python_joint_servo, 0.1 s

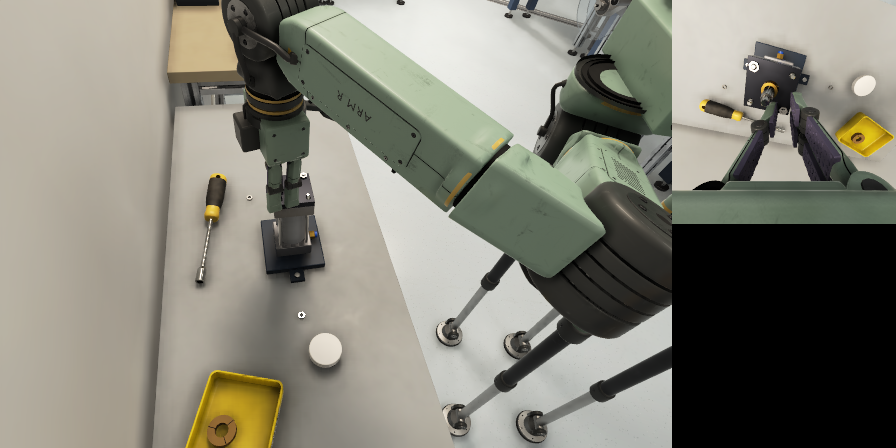R joints -73 108 75 105 68 99 112, 664 132 164, 0 0 -100, -52 85 0, 16. Torso joints 602. Base. Camera 575 513 584, 1 -63 -78, -99 -11 8
arm.servo_j([-1.271, 1.887, 1.311, 1.827, 1.191, 1.727, 1.961])
arm.gripper.move(0.016)
torso.move(0.602)
base.move(0.000, 0.000, 0.000)

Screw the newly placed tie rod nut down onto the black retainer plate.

arm.servo_j([-1.272, 1.898, 1.318, 1.825, 1.183, 1.718, 1.886])
arm.gripper.move(0.007)
